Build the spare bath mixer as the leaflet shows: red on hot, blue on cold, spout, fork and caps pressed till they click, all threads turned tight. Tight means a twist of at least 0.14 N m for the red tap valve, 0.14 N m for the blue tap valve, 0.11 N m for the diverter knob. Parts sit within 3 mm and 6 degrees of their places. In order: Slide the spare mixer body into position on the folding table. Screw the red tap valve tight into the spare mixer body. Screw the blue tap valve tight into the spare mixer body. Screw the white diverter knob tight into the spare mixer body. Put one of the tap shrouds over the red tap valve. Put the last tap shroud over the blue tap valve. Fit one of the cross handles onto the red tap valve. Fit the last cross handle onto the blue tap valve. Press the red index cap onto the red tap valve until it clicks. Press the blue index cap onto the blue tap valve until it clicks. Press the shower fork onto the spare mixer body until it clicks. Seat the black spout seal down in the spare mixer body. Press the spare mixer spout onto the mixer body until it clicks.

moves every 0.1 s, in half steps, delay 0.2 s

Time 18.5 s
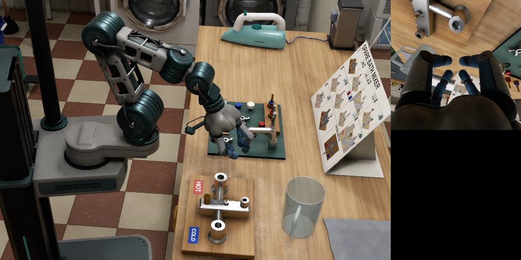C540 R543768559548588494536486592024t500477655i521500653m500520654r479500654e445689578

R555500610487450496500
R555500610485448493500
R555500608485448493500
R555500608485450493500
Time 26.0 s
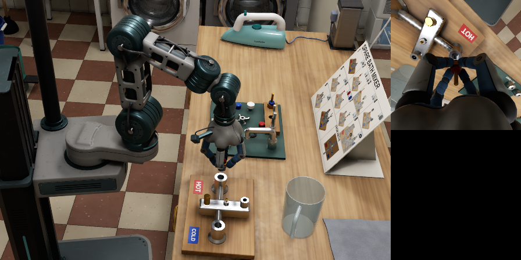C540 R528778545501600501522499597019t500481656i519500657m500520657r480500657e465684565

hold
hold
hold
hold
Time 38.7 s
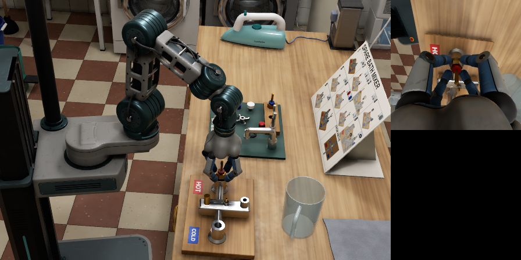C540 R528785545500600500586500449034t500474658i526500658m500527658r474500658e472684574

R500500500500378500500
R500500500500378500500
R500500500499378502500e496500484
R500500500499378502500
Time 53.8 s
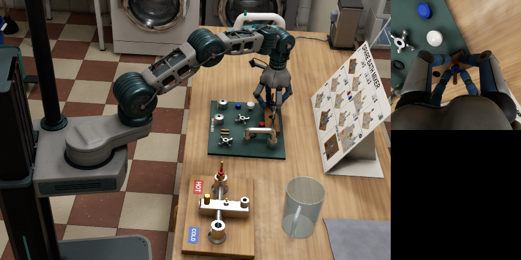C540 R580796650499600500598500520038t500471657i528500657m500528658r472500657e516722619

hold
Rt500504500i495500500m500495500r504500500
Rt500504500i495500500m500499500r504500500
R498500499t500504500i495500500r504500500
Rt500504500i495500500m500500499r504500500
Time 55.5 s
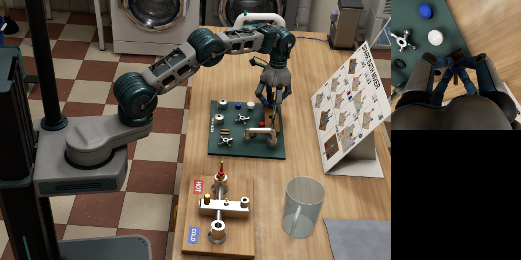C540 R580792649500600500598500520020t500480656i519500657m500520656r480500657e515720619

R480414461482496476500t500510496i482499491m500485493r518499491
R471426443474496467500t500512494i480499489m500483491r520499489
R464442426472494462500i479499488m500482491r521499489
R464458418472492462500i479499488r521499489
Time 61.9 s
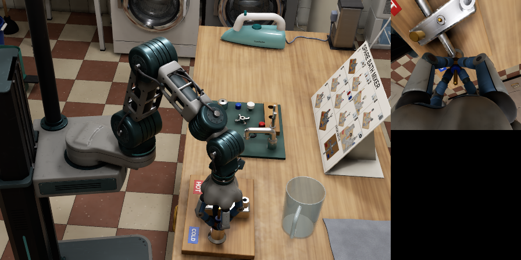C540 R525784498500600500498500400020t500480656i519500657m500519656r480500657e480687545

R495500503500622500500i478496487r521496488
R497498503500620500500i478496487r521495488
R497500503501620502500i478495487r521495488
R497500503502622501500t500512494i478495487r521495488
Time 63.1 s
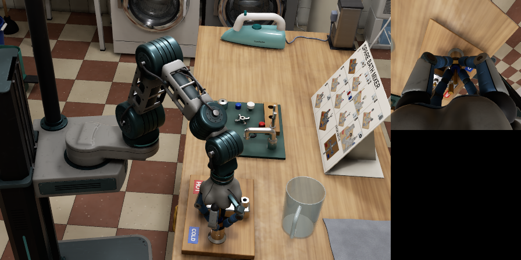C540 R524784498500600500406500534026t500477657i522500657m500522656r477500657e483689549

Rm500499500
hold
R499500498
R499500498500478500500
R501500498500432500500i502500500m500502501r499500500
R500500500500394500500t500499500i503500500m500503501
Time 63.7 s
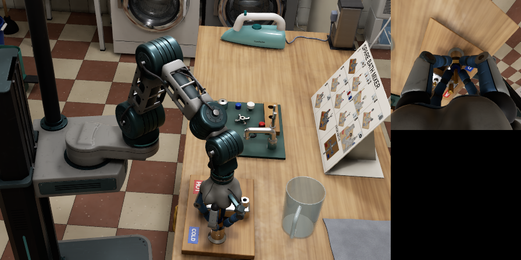C540 R524784498500600500405500532028t500476657i523500657m500522656r476500657e483689549

R500500500500380500500t500498500m500503501r498500500
R500500500500378500500t500498501m500503501
R500500500500378500500r499500501
R500500500500378500500
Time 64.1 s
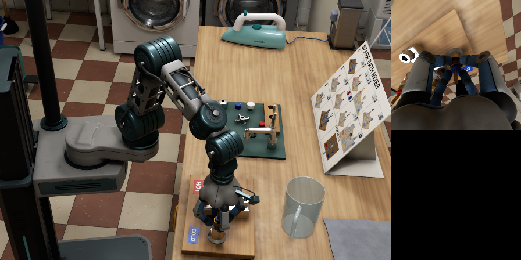C540 R524784498500600500409500458031t500474657i526500657m500525657r474500657e482688547

R500500500500378500500
R500500500502378501500
R500500500502378501500
R500500500500378500500
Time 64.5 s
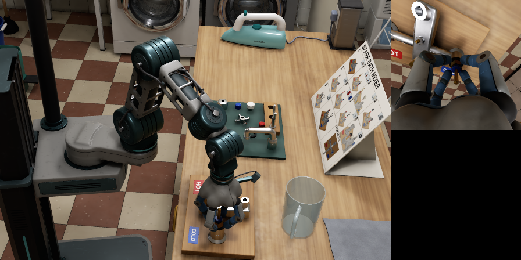C540 R524784498500600500476500403034t500473658i526500657m500526657r473500658e480687545

R500500500500378500500
R500500500500378500500e485498481
R501500498500378500500
R498500499500378500500
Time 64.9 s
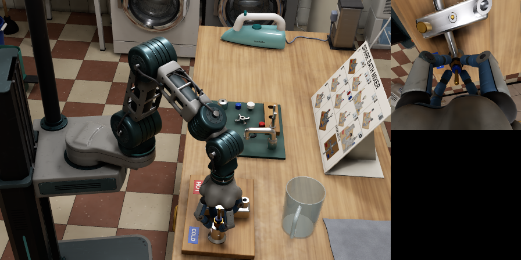C540 R524784498500600500560500420034t500473658i526500657m500526657r473500658e478687543

R499500502502378501500
R500500500502378501500
R501500498500378500500
R500500500500378500500
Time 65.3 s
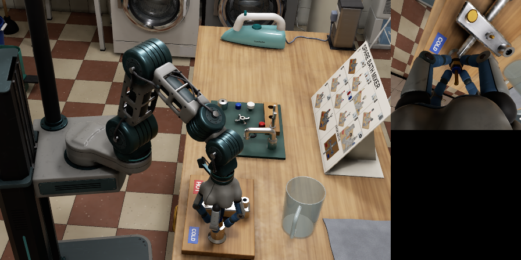C540 R524784498500600500600500497034t500473658i526500657m500526657r474500658e475687539

R499500502500378500500
R500500500502380501500t500505500i496500500m500496500r506500500
R500500500500380500500
R500500500501400498500t500505500i496500500m500496500r506500500
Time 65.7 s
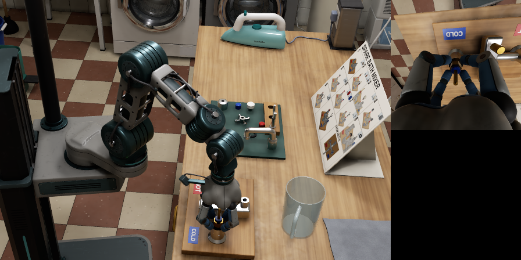C540 R524785498500600500565500576033t500473658i526500657m500526657r474500658e473686536

R500498500500446500500t500505500i496500500m500496500r506500499
Rt500500499i496500500m500496500r501500499
Rt500500499i496500500m500501500
Ri496500500
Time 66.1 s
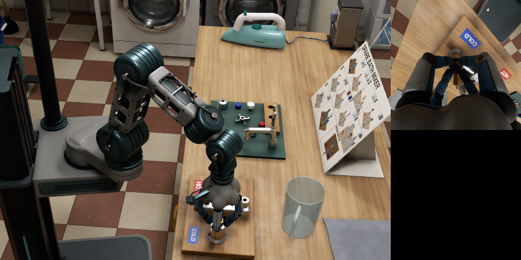C540 R524784498500600500513500599025t500479658i521500657m500523658r479500658e471686534

R500500500501522498500t500503499i498500499m500496498r505500498
R500500500500568500500t500508497i490500495m500486495r514500495
R500500500500606500500t500513494i483500490m500479490r520500490
R500500500500620500500t500514493i478500487m500477488r524500487
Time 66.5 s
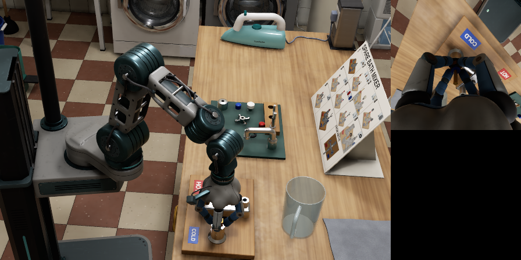C540 R524784498500600500525500597024t500479657i519500658m500522657r479500657e472686535

R498500499500622500500i479500488
R498500499500622500500
R498500499499622502500
R498500499499622502500r522500488
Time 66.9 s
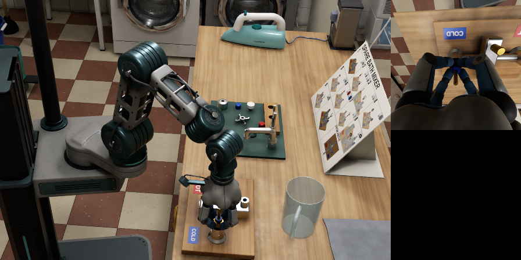C540 R524785498500600500590500543021t500480656i518500657m500520657r480500657e474686538

R498500499500622500500
R496498499500622500500
R496498499500622500500
R496500499499622502500
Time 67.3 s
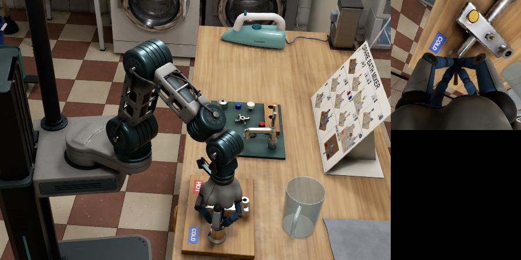C540 R525785498500600500590499457021t500480656i518500657m500520657r480500657e477687542

R496500501499622502500
R496498501500622500500
R496498501500622500500
R496500501500622500500
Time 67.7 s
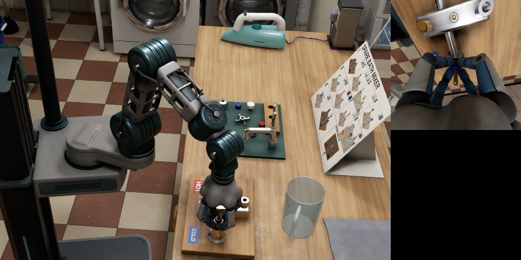C540 R525785498500600500524500403021t500480656i518500657m500520657r481500657e479687545

R496500501500622500500
R495498503500622500500
R495498503502622501500
R497500503502622501500
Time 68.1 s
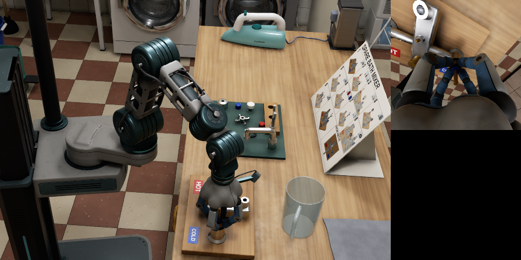C540 R525785498500600500439500420021t500480656i518500657m500520657r481500657e481688547

R497498503500622500500
R499498504499622502500
R499498504499598502500t500507497i488500494m500487494r513500494
R499498504500552500500t500501500i499500500m500499500r501500500
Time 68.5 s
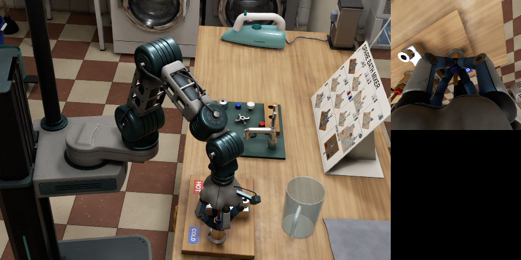C540 R525785498500600500400500497021t500480656i518500657m500520657r480500657e483689548

Rt500498500i502500500m500502500r498500500
Rt500496500i504500500m500504500r496500500
Rm500504499r496500499
hold
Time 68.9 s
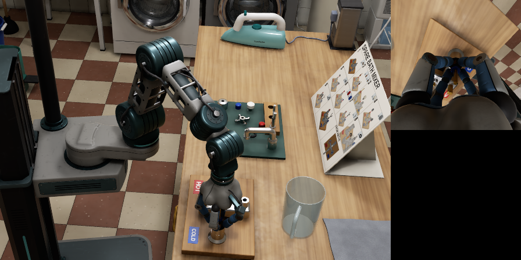C540 R524785498500600500405500532025t500478657i521500657m500522657r479500658e483689549

Rm500502500
hold
R499500498
hold
R499500498500478500500i502500500r499500500
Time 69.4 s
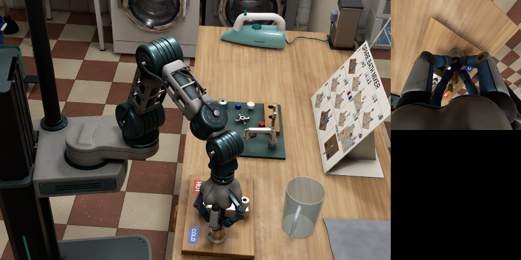C540 R524785498500600500405500531031t500476657i523500657m500526657r475500657e483689549

R500500500500432500500t500499500i503500500
R500500500500394500500m500501500r498500500
R500500500500380500500t500499500
R500500500500378500500
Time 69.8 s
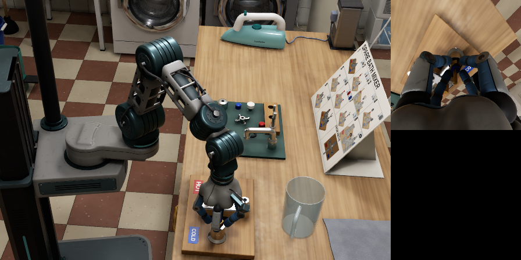C540 R524785498500600500400500499031t500475657i525500657m500526657r474500657e483689548

R499500502502378501500t500499500
R500500500502378501500
R500500500500378500500
R500500500500378500500
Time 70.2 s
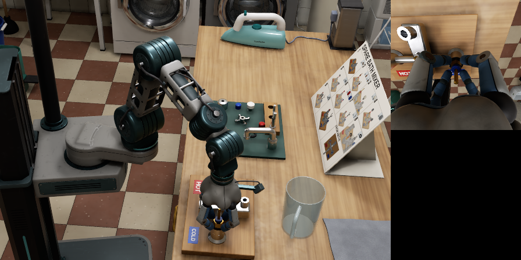C540 R524785498500600500438500422033t500474657i526500657m500527657r473500657e481688546

R500500500500378500500
R500500500502378501500
R500500500502378501500
R500500500502378501500
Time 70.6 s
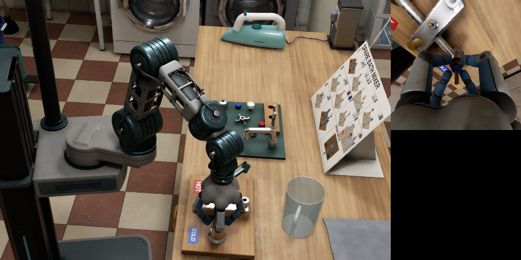C540 R524785498500600499522500402034t500474657i526500657m500527657r473500657e479687544

R500500500501378498500
R500500500501378498500
R500498500500378500500e483498480
R500500500500378500500
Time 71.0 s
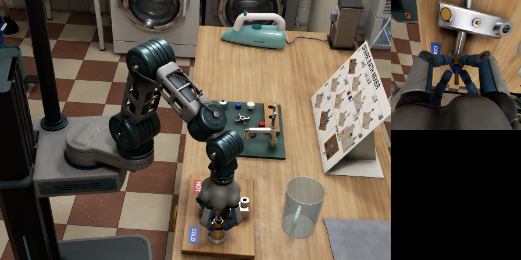C540 R524785498500600500590500456034t500474657i526500657m500527657r473500657e477687542

R498500499500378500500
R500500500500378500500
R500500500500378500500
R500500500500378500500t500504500i496500500m500496500r504500500
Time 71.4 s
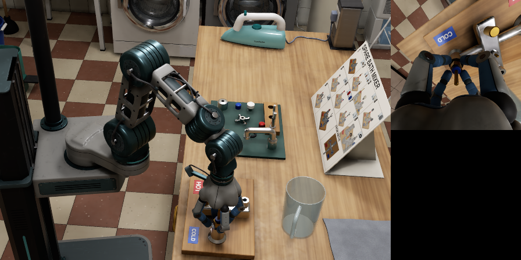C540 R524785498500600500590500543034t500474657i526500657m500527657r473500657e474686538

R500500500500378500500
R500498500500400500500i496500500m500496500
R500500500500448500500t500504500i496500500m500496500r504500500
Ri496500500m500496500r499500500
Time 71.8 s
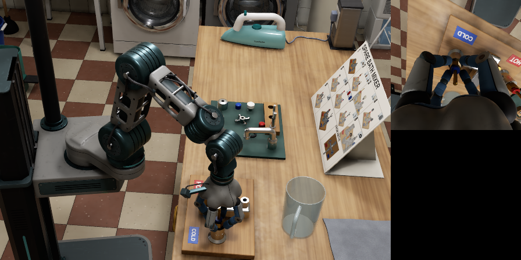C540 R524785498500600500524500597027t500477657i523500657m500524657r476500657e471686534

R499500502t500504500i496500500m500496500r499500500
Rt500499500i501500500m500496500
R500500500500522500500t500504498i493500497m500494497r508500497
R500500500500568500500t500509495i485500492m500486492r517500493
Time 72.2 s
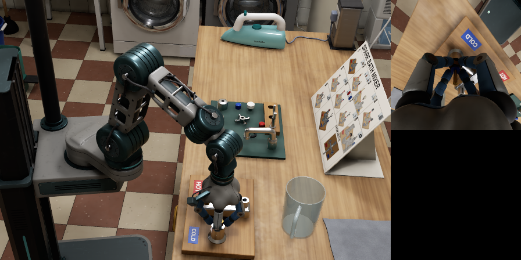C540 R524785498500600500511500599022t500480657i521500658m500521658r475500657e471686534

R502500501500606500500t500515492i477500487m500479487r524500488
R501500502500622500500t500514493i478500488m500479488r522500489
R499498502500622500500t500513494m500480489
R500498500500622500500i479500489
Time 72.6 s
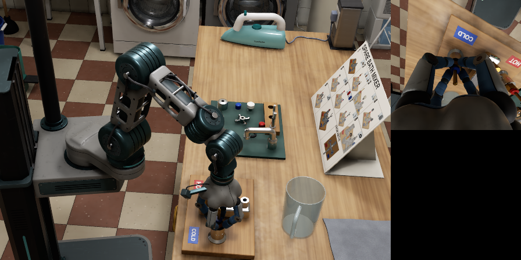C540 R524785498500600500561500579018t500481656i519500657m500519656r478500657e473686537

R500498500499622502500
R500498500499622502500
R500498500500622500500
R500498500500622500500
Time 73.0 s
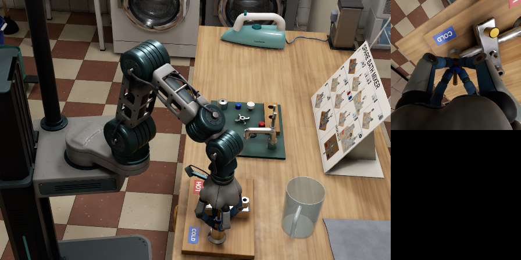C540 R525785498500600500600500502018t500481656i519500657m500519656r478500657e476687540

R500498500500622500500
R500498500500622500500
R500498500500622500500
R500498500500622500500
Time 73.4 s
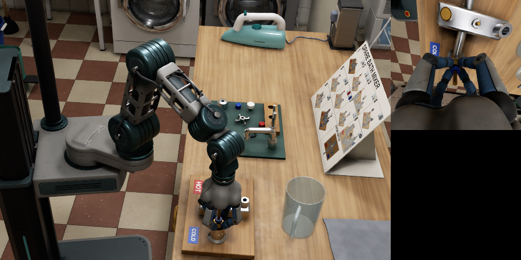C540 R525785498500600500564500423018t500481656i519500657m500519656r478500657e479687543

R500498500500622500500
R499498502498622499500
R499498502498622499500
R499498502500622500500
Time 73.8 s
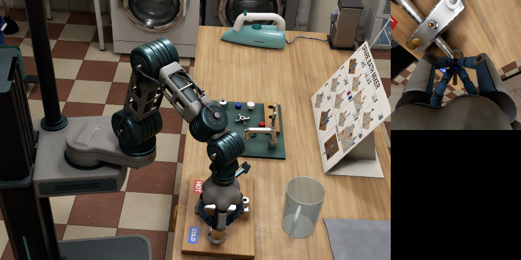C540 R525785498500600500481500402018t500481656i519500657m500519656r478500657e481688545

R499498502500622500500
R499498502500622500500
R499498502500622500500
R499498502500620500500
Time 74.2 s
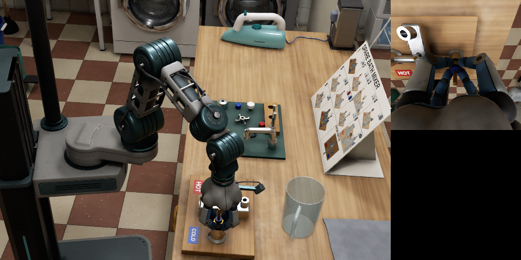C540 R525785497500600500411500454018t500481656i519500657m500519656r478500657e482689547

R501498502499598502500t500507497i488500495m500489495r512500495
R501498502499552502500t500501500i499500500m500499500r501500500
R501498502500516500500t500498500i502500500m500502500r498500500
Rt500496500i504500500m500504500r496500500
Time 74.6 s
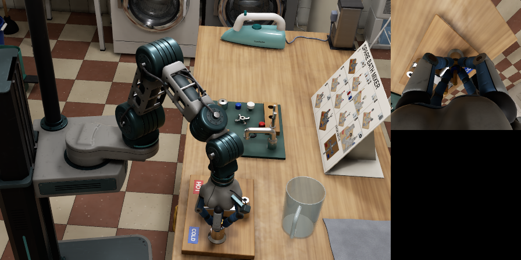C540 R524785497500600500404500528019t500481656i520500657m500519657r478500657e484689548

Ri503500499
Rr498500500
Rr501500500
R499500498r501500500
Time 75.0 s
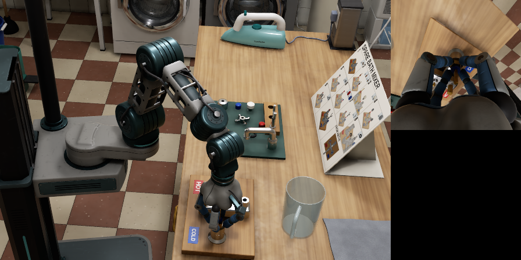C540 R525785498500600500405500531027t500477657i524500657m500523657r474500657e484689549

Rt500499500i501500500m500502500
R500500500t500498500i502500500r499500500
R501500502500478500500m500503500
R499500502500430500500t500498500
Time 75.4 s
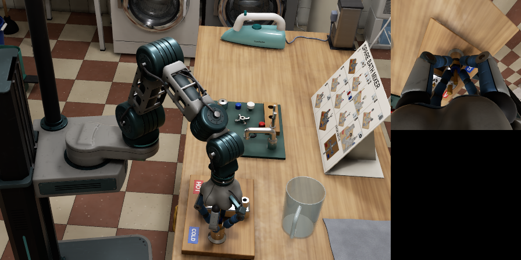C540 R525785498500600500405500531029t500476657i525500657m500524657r475500657e483689548

R500500500500394500500
R500500500500380500500t500499501i501500501
R500500500500378500500
R499500502502378501500
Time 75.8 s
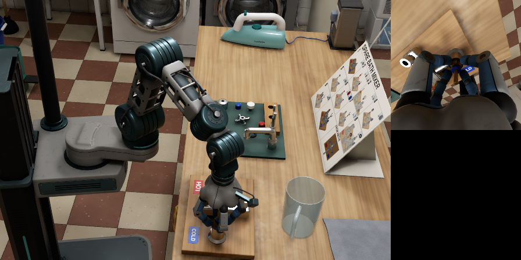C540 R525785498500600500406500466033t500474657i526500657m500526657r474500657e483689548

R499500502502378501500
R500500500501378498500
R500500500501378498500
R500498500500378500500
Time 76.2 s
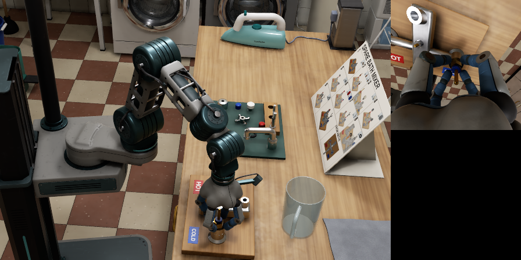C540 R524785498500600500468500405034t500473658i527500658m500526657r474500657e481688546

R500498500500378500500
R500500500502378501500
R501500498502378501500
R500500500500378500500
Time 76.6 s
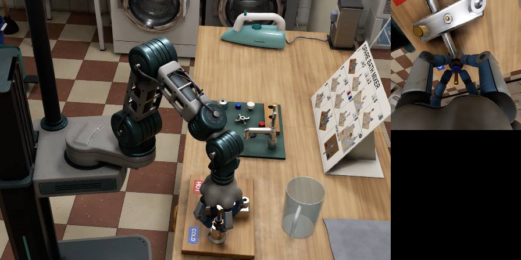C540 R524785498500600500554500416034t500473658i527500658m500526657r474500657e479687544

R500500500500378500500
R500500500500378500500
R500500500500378500500
R500500500500378500500
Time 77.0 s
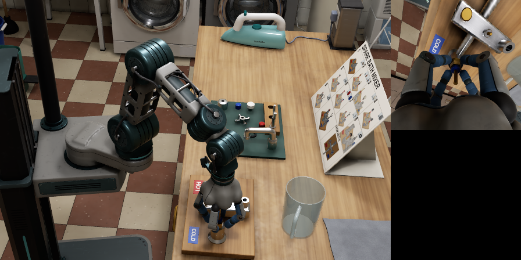C540 R525785498500600500599500489034t500474658i527500658m500526657r474500657e477687541

R500500500500378500500
R500500500502378501500
R498500499502378501500t500505500i494500500m500496501r504500501
R498500499500378500500
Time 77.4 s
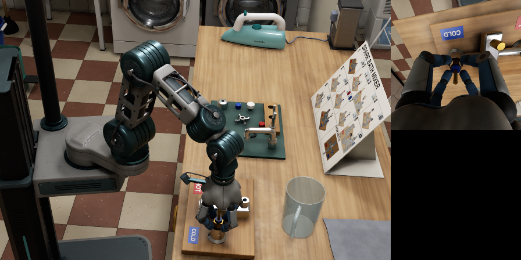C540 R525785498500600500571500571034t500474658i527500658m500526657r474500657e474687537

R500500500500400500500t500506500i494500500m500495500r505500500
R500500500500448500500t500506500i494500500m500494500r506500500
Rt500500499i494500500m500494500r506500500
Rt500503498i496500498m500496498r503500498
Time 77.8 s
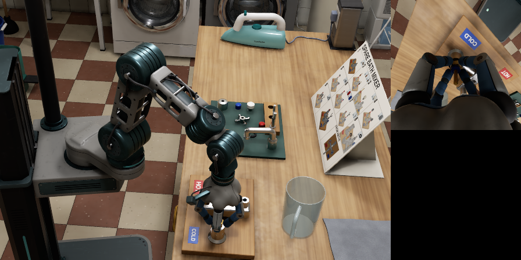C540 R524785498499600500511500599024t500479658i521500658m500522658r478500658e473687535

R501500502500500500500t500509496i488500494m500488494r511500494
Rt500515494i480500489m500481489r520500489
R500500500500522500500t500516492i477500486m500477487r523500487
R501500502500566500500
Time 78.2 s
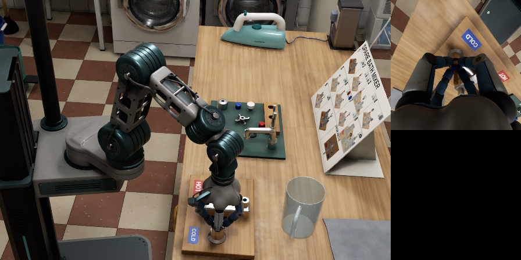C540 R524785498499600500510500599021t500480657i519500658m500520658r480500657e472687535

R501500502500602500500i478500487m500478488
R502498501500614500500
R502498501500616500500
R502498501498618499500
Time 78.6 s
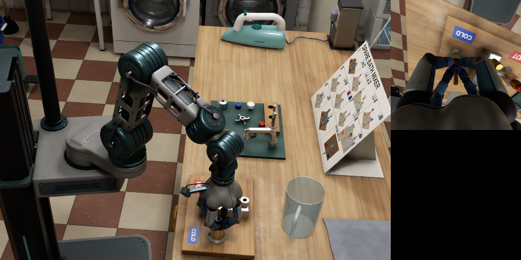C540 R524785498500600500567500574020t500480657i519500657m500520657r481500657e474687537

R502498501498618499500
R500498500500616500500
R501498498500616500500
R501498498500616500500
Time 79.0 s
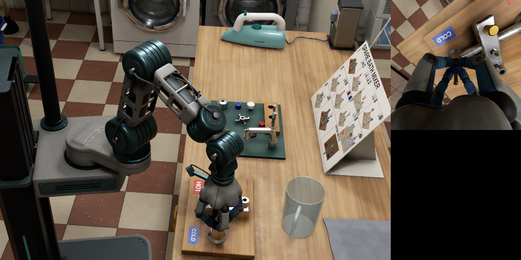C540 R524785498500600500600500499020t500480657i519500657m500520657r480500657e477687540

R501498498500616500500
R499498498500618500500
R499498498498618501500
R498498499498616501500
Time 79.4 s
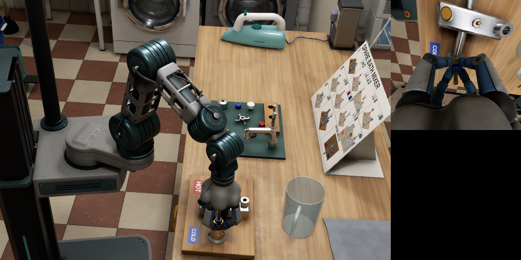C540 R525785498500600501565500424020t500480657i519500657m500520657r481500657e479687543

R498498499500616500500
R498498499500616500500
R498498499500618500500
R498498499500618500500
